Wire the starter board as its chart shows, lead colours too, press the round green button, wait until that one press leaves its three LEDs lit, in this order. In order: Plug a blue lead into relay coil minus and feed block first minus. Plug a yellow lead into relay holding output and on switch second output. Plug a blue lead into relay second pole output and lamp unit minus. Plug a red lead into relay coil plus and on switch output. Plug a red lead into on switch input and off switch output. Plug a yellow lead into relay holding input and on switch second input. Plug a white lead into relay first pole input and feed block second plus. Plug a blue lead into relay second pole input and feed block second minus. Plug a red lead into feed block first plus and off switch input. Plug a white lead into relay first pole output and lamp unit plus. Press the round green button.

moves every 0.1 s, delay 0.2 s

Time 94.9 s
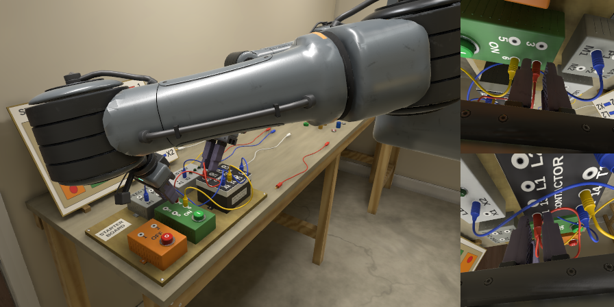C526 R487603443470586458581500442018e574528502 L464610418530586541420500559017e466529322

R514462508507475515500 L497447496
R517467508509468519500 L499442499e498473495
R522477510511466521500 L501442501
R527488511512466522500e533487516 L504450502500500500540
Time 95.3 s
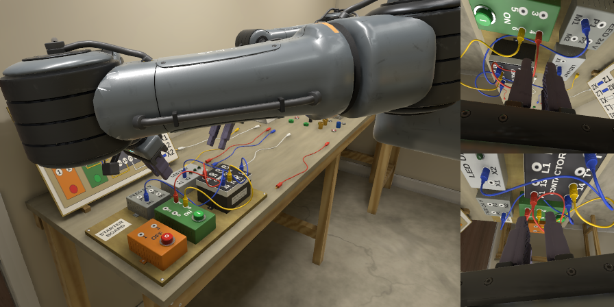C526 R493587447467583456594524475023e583519509 L462588416530586541419500559017e466519318

R530497511512466522500e536490514 L509463505500500500540
R531502512512466523500 L514479508500500499540
R533503513512466523500 L518491510500500499540
R532505513512466523500 L521498512500500500540
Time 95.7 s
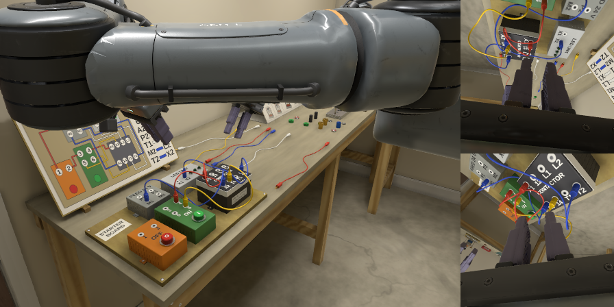C526 R504585452463580453583551523023e595515514 L465571417529586541419499559020e466513318

R530508512513466524500 L521500512500500500533
R529514511513467525500 L521500512
R527519511514468526500 L521501512
R526523511515468526500 L521501512
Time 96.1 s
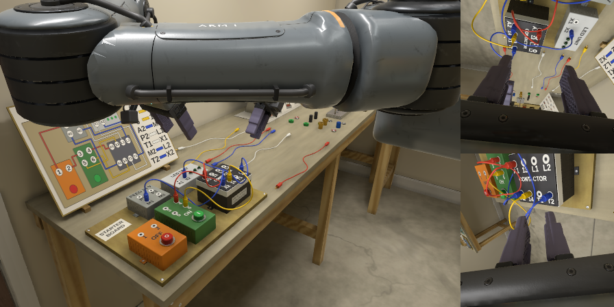C526 R518587457460576448537565567023e613516518 L474570422530586541419500559071e465513321

R526525511515469526500 L520500511
R524528509514469526500e523506498 L520499511
R521533508515470527500e516507498 L520500511
R515538507516471527500e508512498 L517500510
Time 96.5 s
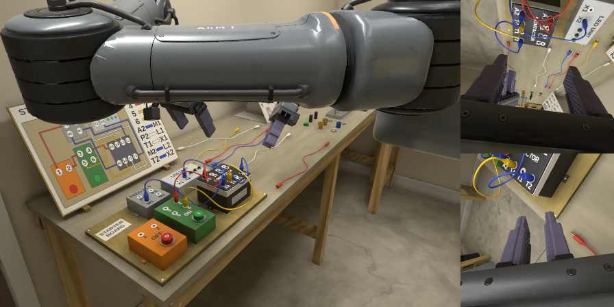C526 R531599463456570444468547582023e629520518 L484570428530586541419500559074e464514326

R512542505515473526500e498513499 L512500507
R508537502512478522500e494513499 L507500504
R505527502509484516500
R503516501506491509500
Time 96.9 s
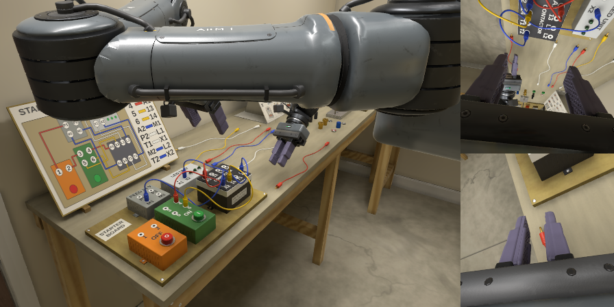C526 R537616465454565440427510567023e630525517 L490570432530586541419500559074e464515330

hold
L500500500
R500500501500500500500
hold
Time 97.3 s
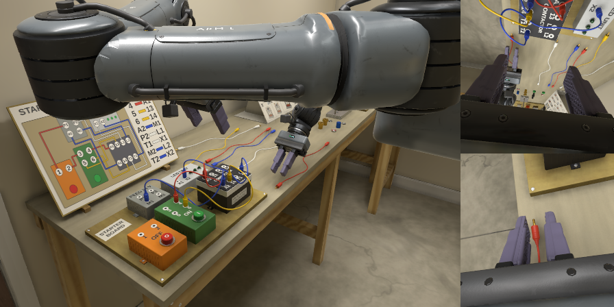C526 R538621465453564440421500561023e629527517 L490570432530586541419500559074e464514330

R500500500
R500502499499500501500
R501505498496499503500
R502509497493498505500
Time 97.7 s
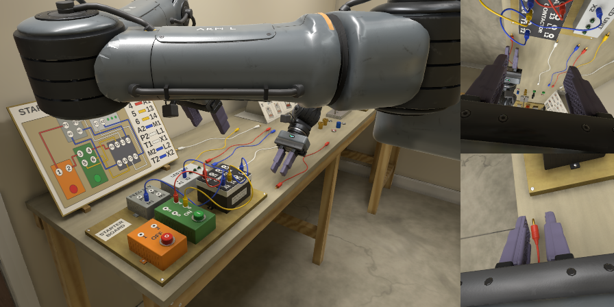C526 R538621465453564439421500561023e629527517 L490570432530586541419500559074e464514330

R503512496492498506500
R503514496492498506500
R502513497495499504500
R501510499498500502500
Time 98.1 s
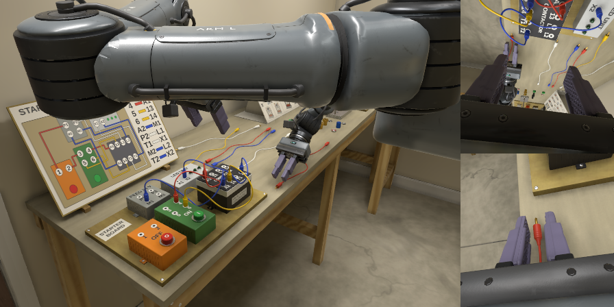C526 R539626464450552431419500559023e628533516 L490570432530586541419500559074e464514330

R500507500
R500505500
hold
R500501500
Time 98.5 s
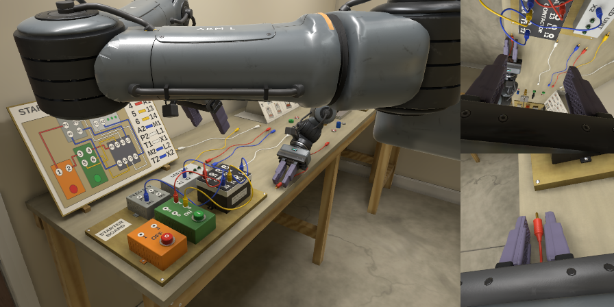C526 R539629463449550430419500558023e627535515 L490570432530586541419500559074e464514330

R500501500500500500477
hold
hold
hold
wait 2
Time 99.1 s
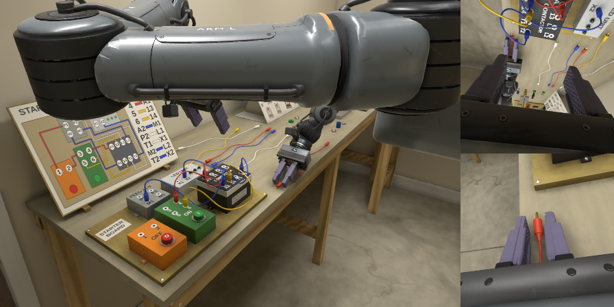C526 R539629463449549429419500558012e627535515 L490570432530586541419500559074e464515330

hold
hold
R499495500502501498500
R498487500503501496500
R496472501502502494500
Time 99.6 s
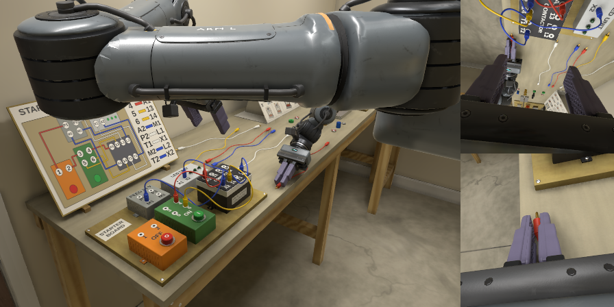C526 R539628463450551430419500559011e627535515 L490570432530586541419500559074e464515330

R493459501500505491500
R489449500496509487500
R484444499492512484500
R480442499490515483500e501478503
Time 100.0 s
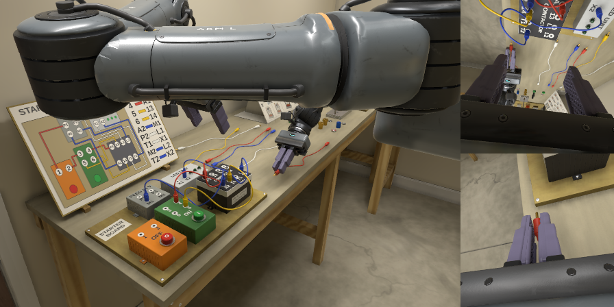C526 R536612463451557434425512565011e632526517 L490570432530586541419500559074e464515330

R478442499489517482500
R479442499489517481500
R479443499488517480500
R478443499488517480500
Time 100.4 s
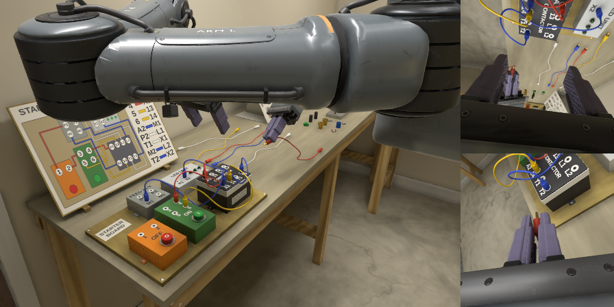C526 R528589463452560436446537576011e633519517 L490570432530586541419500559074e464515330

R478443498489517481500 L501500501
R480447499490516483500e483478500 L506501504
R484452499491513485500e483479499 L512502508499500501500
R489461499494509490500e489483499 L521503514
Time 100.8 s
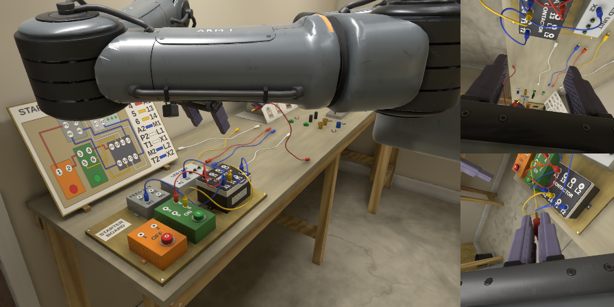C526 R518564462453564438481561577011e627511518 L491570432530586541419500559074e464515330

R493469499496506494500 L529504520
R496474500498503497500 L535506523
R498476501499501499500 L535506523
R500477500 L529510519e503503528
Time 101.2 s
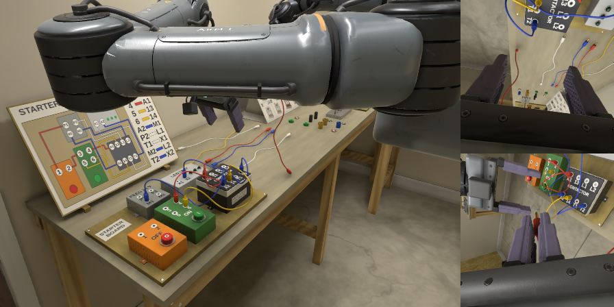C526 R514546462455565439500568573011e622502518 L503572441529587540419500559074e464516342

R500474499 L522516515
R499464499 L513521509
R499454500 L508524505
R500449500e497476495 L505524503
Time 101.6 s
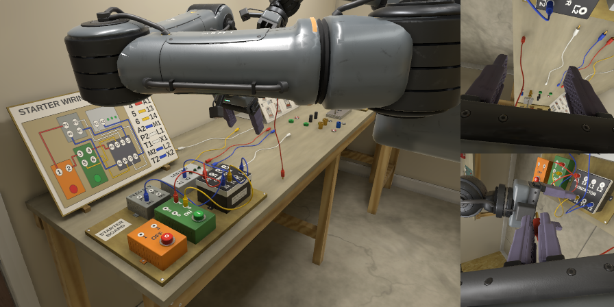C526 R514535462455565439500569572011e622500517 L513577447529587540419500559074e466518350

R500449499 L504523503
R499459499 L503518503
R500474499 L502512501
R500487500
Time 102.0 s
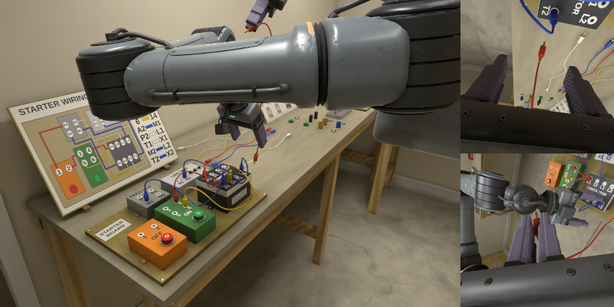C526 R514512462455565439500569573011e620489515 L515588449529587540419500559074e467525353

L500501500
hold
hold
hold
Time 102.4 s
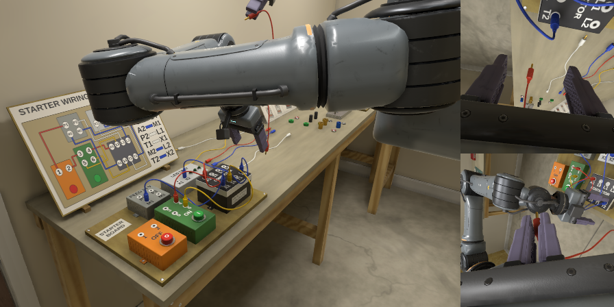C526 R514509462455565439500569572011e619487514 L515590449529587540419500559074e467526353

hold
hold
hold
hold
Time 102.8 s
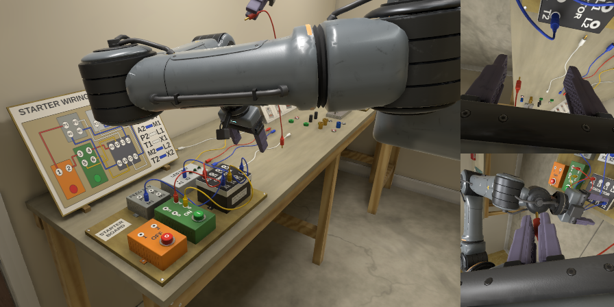C526 R514509462455565439500569572011e619488514 L515590449529587540419500559074e467526353

hold
hold
hold
hold
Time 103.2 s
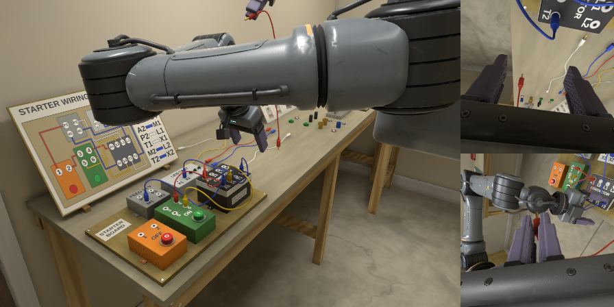C526 R514509462455565439500569572011e619488514 L515590449529587540419500559074e467525353

hold
hold
hold
hold
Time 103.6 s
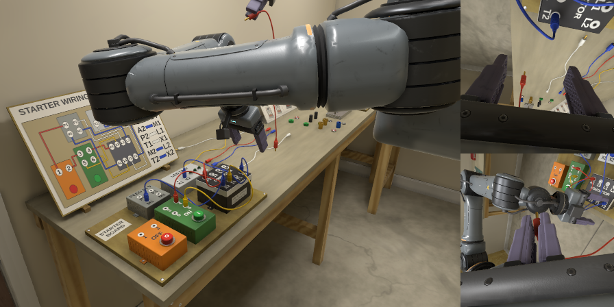C526 R514509462455565439500569572011e619488514 L515590449529587540419500559074e467525353

hold
hold
hold
hold
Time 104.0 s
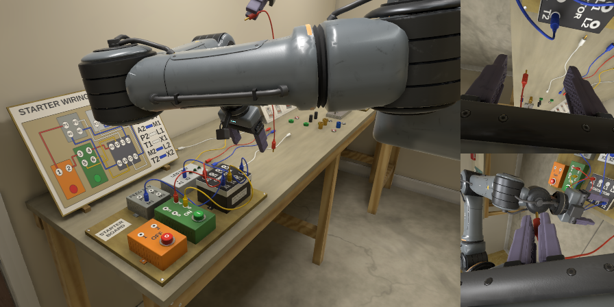C526 R514509462455565439500569572011e619488514 L515590449529587540419500559074e467525353

hold
hold
hold
hold
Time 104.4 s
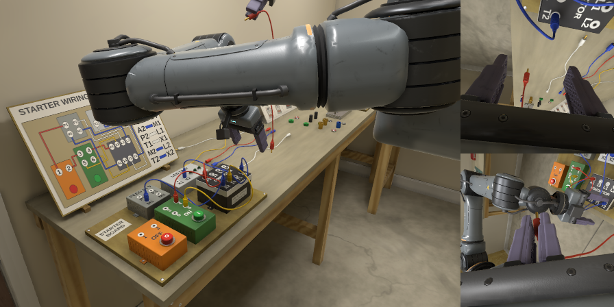C526 R514509462455565439500569572011e619488514 L515590449529587540419500559074e467525353

hold
hold
hold
hold
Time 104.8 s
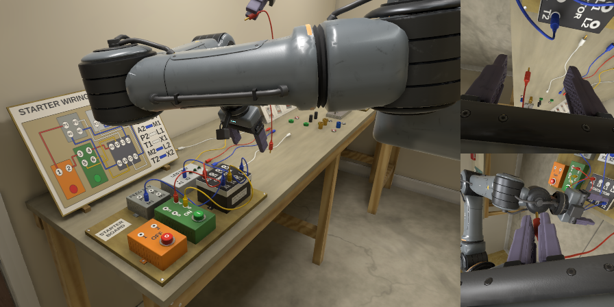C526 R514509462455565439500569572011e619488514 L515590449529587540419500559074e467525353

hold
hold
hold
hold
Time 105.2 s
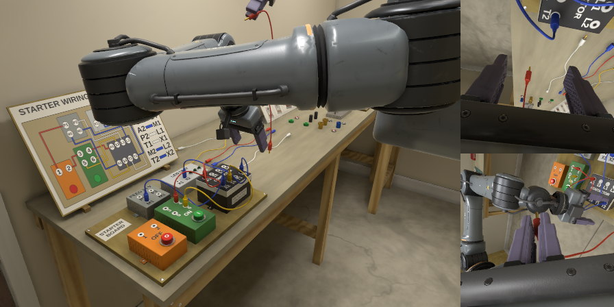C526 R514509462455565439500569572011e619488514 L515590449529587540419500559074e467525353

hold
hold
hold
hold
